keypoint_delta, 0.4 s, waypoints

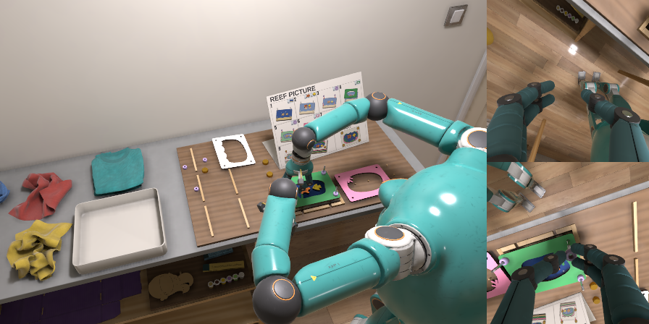R 145 1045 907, -4 100 -1, -100 -4 0, 6, tips 0 -10 145, 12 12 147, -12 12 146. L 73 989 649, 0 100 0, 72 0 70, 38, tips 0 28 145, 12 -27 147, -12 -27 147. Base. Camera 1174, -3 71 71, 100 4 0

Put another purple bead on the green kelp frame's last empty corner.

R505515505486500493497499493t500510495i500490496m500495498 L500500500500500500499500500t500500500i500500499m500500499 B500500500
